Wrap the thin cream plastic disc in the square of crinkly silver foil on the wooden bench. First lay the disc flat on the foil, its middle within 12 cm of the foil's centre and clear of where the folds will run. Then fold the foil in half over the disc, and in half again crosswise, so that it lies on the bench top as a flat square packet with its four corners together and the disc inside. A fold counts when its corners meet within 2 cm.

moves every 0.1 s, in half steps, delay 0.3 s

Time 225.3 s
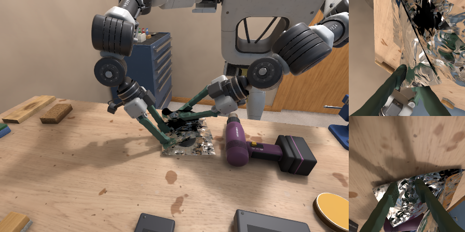C534 R491592355550586499503500600033e469493423 L504576362423560524504542409001e622514385

R499504517 L498500501
R500504521
R500504521
R500504521
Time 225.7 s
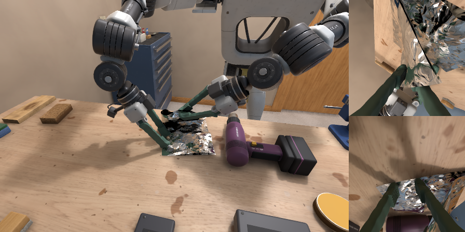C534 R491594353550586498503500600033e472495421 L504576362423560524504542409001e622514385

R500504521
L500500500
hold
R501504502
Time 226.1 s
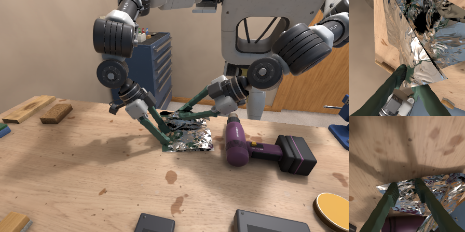C534 R491594357550587498503500600033e467494425 L504576362423560524504542410001e622514386

hold
R501502502500500500490
R503492495
R505484485500500500490
R512484471500500500490
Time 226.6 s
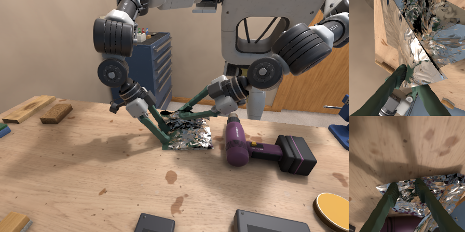C534 R491594358550587498503500600033e466494427 L504576362423560524504542410001e622514386

R515494466500500500490
R515504469
R510510475
R504514486
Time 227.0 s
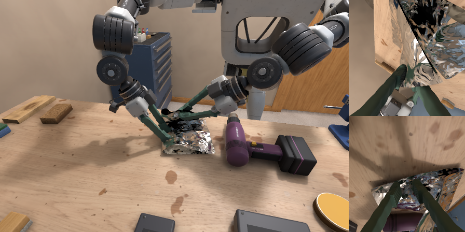C534 R492592356550587498503500600023e468493424 L503576362423560524504542409001e622514386

R500516497
R499510508
R499502517500500500503
R498502523
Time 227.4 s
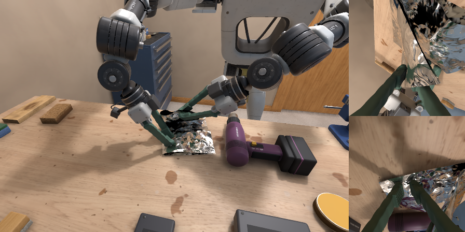C534 R495593350550587498503500600013e475495418 L503576362423560524504542409001e622514386

R500502524
R500502524
R498502523
R498502523
